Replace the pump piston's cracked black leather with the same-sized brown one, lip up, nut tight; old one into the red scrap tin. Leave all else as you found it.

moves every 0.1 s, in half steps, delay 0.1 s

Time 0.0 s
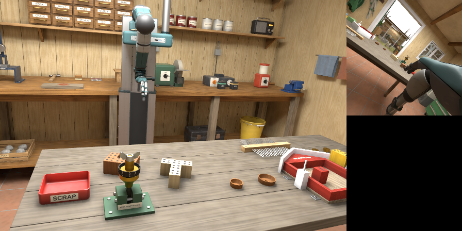C516 R463575602512588454512453413096t515488623i521606624m504606625e462479589

hold
B503500501
B509500502
B519500505
B529500508
B538500511
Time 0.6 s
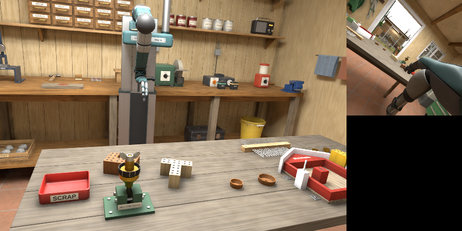C516 R465575598513588454513453413096t515488623i521606624m504606625e463479586

B546501513
B554501515
B561501516
B566501516
B570501519
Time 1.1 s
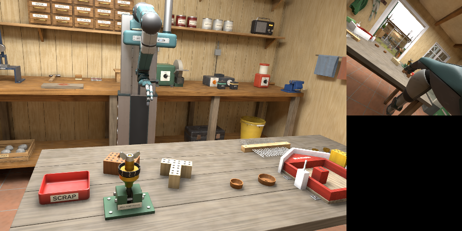C516 R474575572515588455517453414096t515488623i521606624m504606625e471479563

B573501519
B574501520
B574501520
B572502520
B569501519
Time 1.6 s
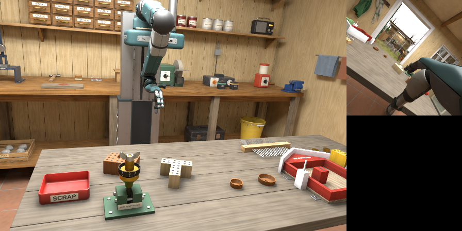C516 R488575538518588456523453415096t515488623i521606624m504606625e487479528

B565501517
B560501515
B554501515
B546501512
B537501509
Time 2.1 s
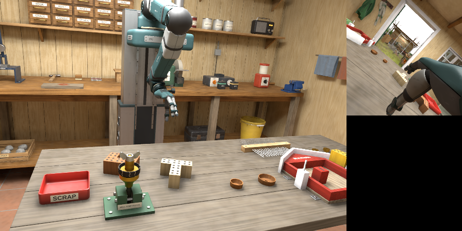C516 R503576510520588457528453416096t515488623i521606624m504606625e502479499

B528500507
B519500503
hold
hold
hold
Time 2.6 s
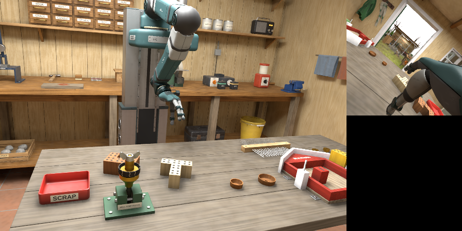C516 R508576500521588458530453417096t515488623i521606624m504606625e509479488

hold
hold
R494480480503506501500t500503501i500497501m500496500
R486460459507510503500t500512501i500488501m500488500
R474450431508516505500m500488500
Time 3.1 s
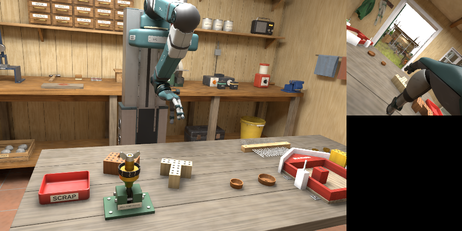C516 R507573499520589458528454416096t515490624i521603625m504604625e508477487

R466452410510520505500t500512500i500489500m500488500
R463456398513522506500t500508500m500494500
R460458395515520505500t500508501i500494501
R458462394515518505500t500505500i500497500m500496500
R458466394515516505500i500497500m500495500
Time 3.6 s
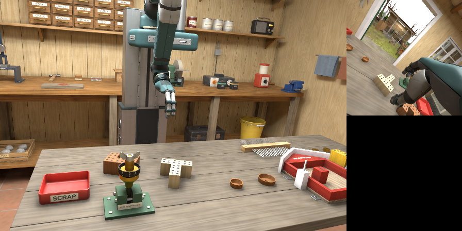C516 R499562475510593466515465408067t515507625i521588626m504590625e494446483

R458470391515514505500
R457470392517514504500t500507500i500496500m500497500
R457472392517512504500t501518498i500489499m500494499
R457474392516510502500t500498500i500500499m500501500
R457478392516510502500i500504500m500502500
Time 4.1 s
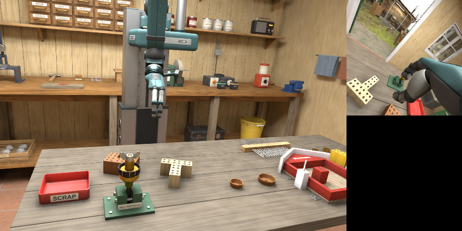C516 R489555448503598478505478403047t516519624i521579625m504582625e483423489

R455478391516508502500
R455482391516508502500
R455484391516508502500
R455492391516506502500
R457498397514506500500
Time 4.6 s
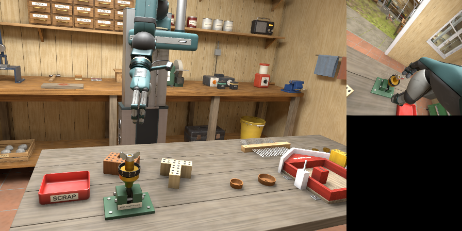C516 R478550420501600492498492400062t515508625i521585626m504585625e476419490

R466508417512504500500
R477516443507502500500
R486516471
R493508490500500500500
R499502498500500500500
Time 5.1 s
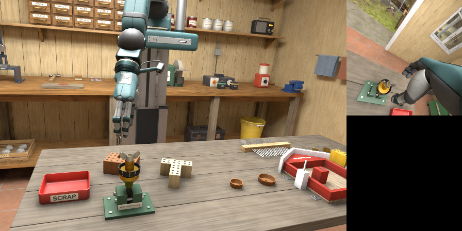C516 R472553404500600500495500400062t515508625i521585626m504585625e473429486

R500500500
hold
hold
hold
R500500500
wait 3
R509512477
R518524455500496500500
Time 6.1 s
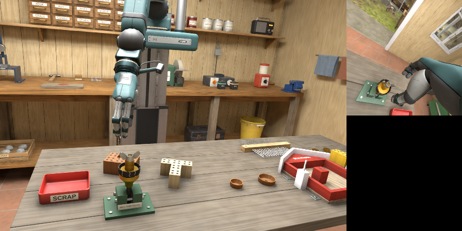C516 R472553404500600500495500400062t515508625i521585626m504585625e473430485

R527536435500494500500
R528540429
R524546442500496500500
R517550460
R509550480
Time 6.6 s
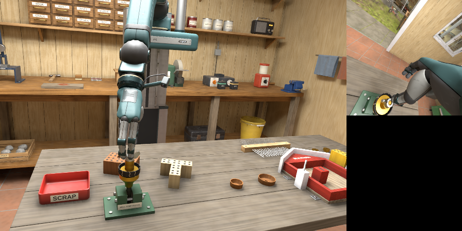C516 R478562389500600501499501400062t515508625i521585626m504585625e476447481

R504544495
R503528505
R506512513
R507500515498498501500
R506498517
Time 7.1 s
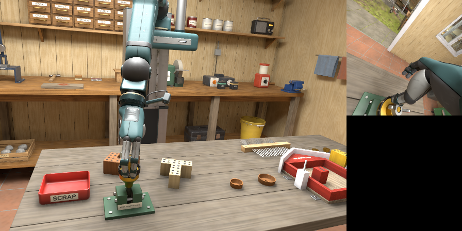C516 R480571388500600501499501400062t515508625i521585626m504585625e476456480

R502500518500500500500
R500500519
R496500519
R493500519t501496500
R488502518500502500500
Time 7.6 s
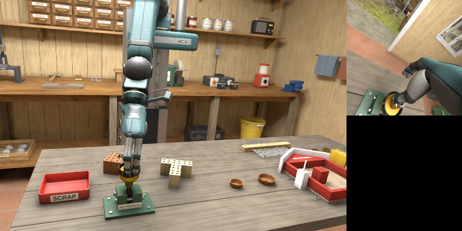C516 R480570393500600500500500400060t515511625i521585626m504585625e476451480

R484502515500504500500t500495499
R480500513500504500500t499496499
R475498509500504500500t498496499
R468498502500504500500t497497500
R464500492500506500500t496498500
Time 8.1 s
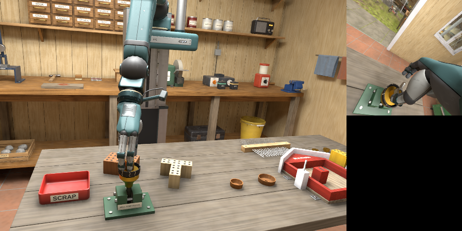C516 R476570395500600500497500400063t518507624i521585626m504585625e474450480

R468500480
R478500466500502500500t495501500
R496500460t496503500
R510500460500498500500t496505500
R524498468500496500500t498506500
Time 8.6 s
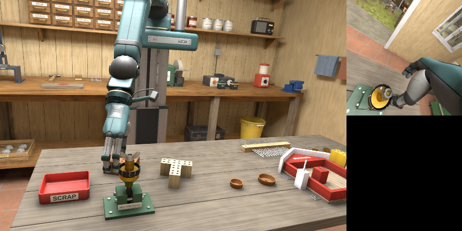C516 R470570390500600500494500400068t514503624i521585626m504585625e471454480

R532498477498494501500t500507500
R532498491498494501500t503507501
R527500501t504506501
R517500504t505505501
R507502503500500500500t506503500
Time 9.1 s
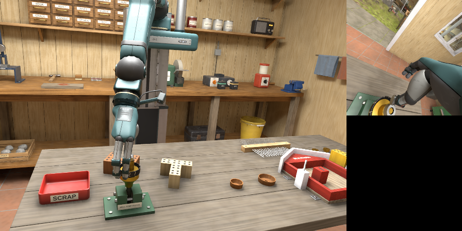C516 R476570385500600500498500400062t510509624i521585626m504585625e475458480

Rt506501500
Rt506500500
Rt505498500
R503500505500500500500
R510500508t504497500
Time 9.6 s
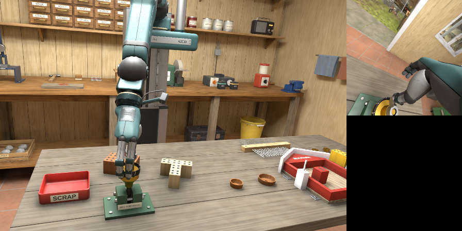C516 R478570386500600500499500400059t515512624i521585626m504585625e475458480

R514500515500498500500
R517502522500498500500t503496501
R511500536
R500500548t501496500
R478500543500504500500t500496500
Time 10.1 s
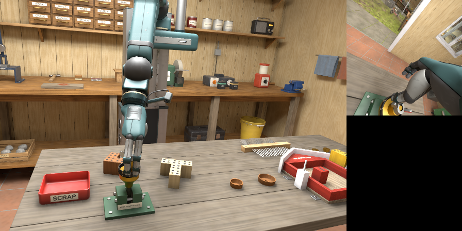C516 R481570390500600500500500400060t517510625i521585626m504585625e477454480

R456500531500508500500
R446500504500510500500t498496499
R448500482500508500500t497497499
R467500460t495498499
R488500448t494501500
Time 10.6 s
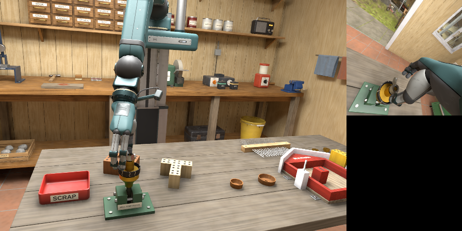C516 R471570394500600500494500400065t520505624i521585626m504585625e472450480

R516498451500496500500t494504500
R539498461500492500500t496506500
R552498485500492500500t499508500
R554498510500492500500t503508501
R542498532500494500500t505506501
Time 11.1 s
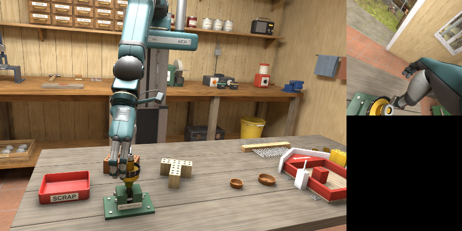C516 R476570385500600501498501400065t509505623i521585626m504585625e474458480

R522500548t507503501
R493502552500502500500t507500501
R468502547500506500500t506497500
R450502525500508500500t503495500
R443500501500510500500t500495500
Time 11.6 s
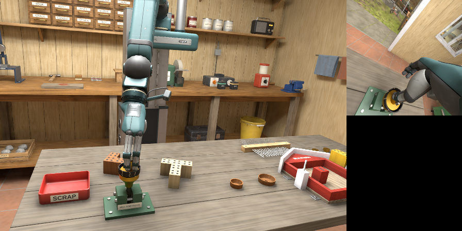C516 R479570395500600500499500400057t518513625i521585626m504585625e476449480

R455500474500508500500t497495500
R471498455t495496500
R497498447t494499499
R520498449498496501500t494503500
R543498467498492501500t496506500
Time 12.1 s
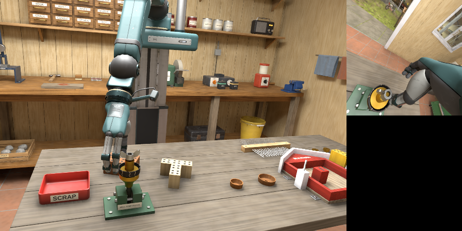C516 R470570389500600501494501400068t517502624i521585626m504585625e472455480

R556498490500490500500t500508500
R551498517500492500500t503508500
R539500539t505506500
R511500550t506502501
R487502554500502500500t506499501
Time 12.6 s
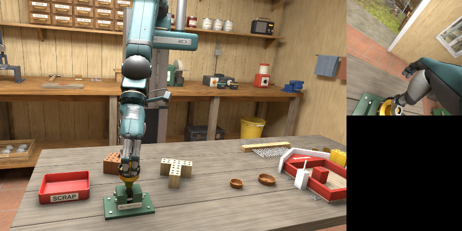C516 R481569389500600500500500400058t511512624i521585626m504585625e477454480

R463502538500506500500t504496501
R448502519500510500500t502494500
R445500493500510500500t500495500
R456498469500506500500t497495500
R478498452t495497500
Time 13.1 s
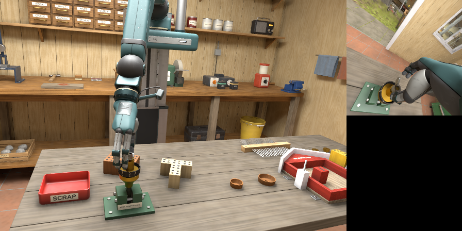C516 R473570395500600500495500400061t521509625i521585626m504585625e473449480

R503498446500498500500t494501500
R530498454500494500500t494504500
R548498471500492500500t497507500
R554498499498492501500t500507500
R548500523498492501500t503506500
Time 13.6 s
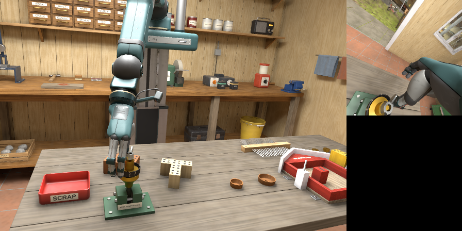C516 R476569385500600501498501400065t510505624i521585626m504586625e475457480

R531500544500496500500t505504500
R506500553t506502501
R479500549500506500500t507498501
R458500534500508500500t503497500
R453500512500508500500t500497500
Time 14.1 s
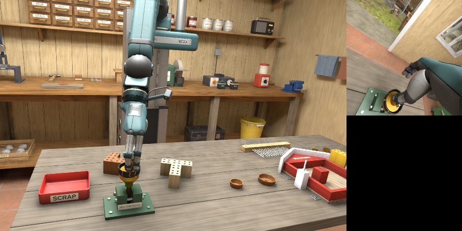C516 R480569394500600500500500400059t515511625i521585626m504586625e476449480

R461500492500506500500
R475500483500504500500
R483500485
R489500498500502500500
R491500515
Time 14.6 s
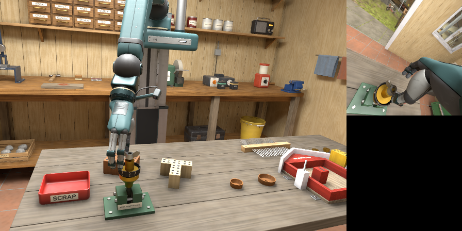C516 R471569394500600500495500400062t516508624i521585626m504586625e472450480

R504500524
R520500523500498500500
R530500521500496500500
R529500519500494500500
R519500514
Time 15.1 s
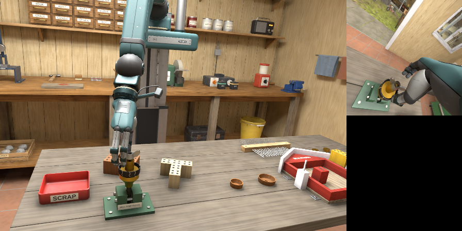C516 R474569399500600500496500400062t516508624i521585626m504585625e474446481

R509500506
hold
hold
hold
Rt500509500i500492500m500491500
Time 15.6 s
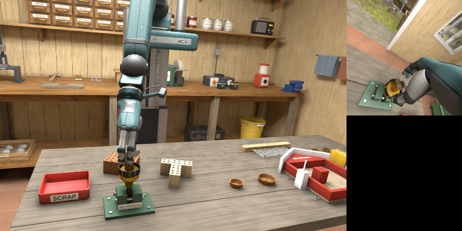C516 R476569400500600500497500400062t516508624i521585626m504586625e474445481

Rt500512500i500489500m500488500
Rt500511500i500489500m500488500
Rt499510500i500487500m500488500
Rt499510500i500487500m500488500
Rt500510500i500486500m500488500
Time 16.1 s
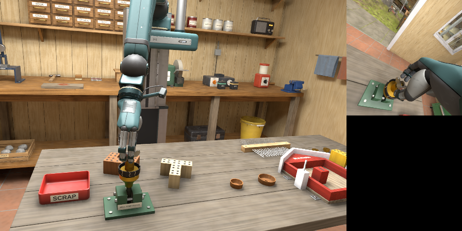C516 R476569400500600500497500400032t515522625i521569626m504569625e474445481

Rt500511500i500493500m500495500
Rt500505500i500494500m500495500
Rt500501499i500497499m500499500
Rt501506498i500493498m500498499
Rt501511496i499491496m500497498
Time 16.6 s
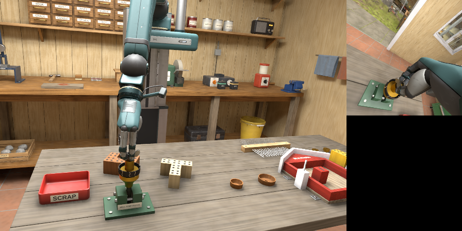C516 R476569400500600500497500400015t515529625i521559626m504560626e474445481

Rt501513496
R500496500t501514496i499491497m500495499
R500490500
R500480500i500490497
R501466502
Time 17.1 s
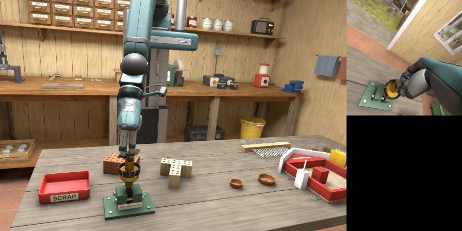C516 R476568400500600500497500400013t515531624i521558626m504559625e474445481

R512464504500498500500
R537478509500494500500t501510498i499493498m500497499
R561504517503488501500t502509498i499494498m500497498
R581528522503486501500
R587544524500484500500
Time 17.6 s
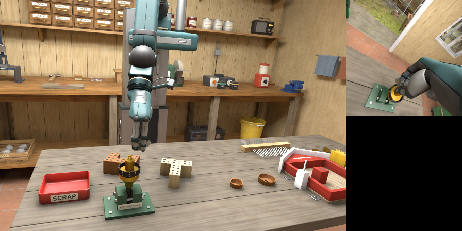C516 R484564403500600500503500400013t515530624i521558626m504559625e478439482

R590554525500484500500
R587556524500484500500
R586558523500486500500
R585562521499486498500
R583566522499486498500
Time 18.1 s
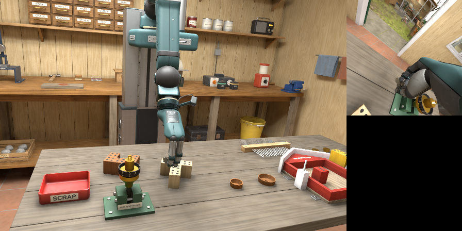C516 R506578409500600501517501401013t515530625i521558626m504559625e489448481

R581568522500484500500t501511497i499493497
R578570521500484500500t501513496i499492497
R571572521500486500500t501514496i499491497m501496499
R559576517499490498500
R542570513499494498500
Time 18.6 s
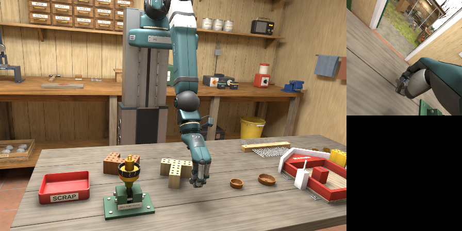C516 R526598415500600501530501404013t515531624i521558626m504559625e501469484

R523554506499496498500
R508534502
R501516502
hold
R500502500t501511497i500492497m500496498
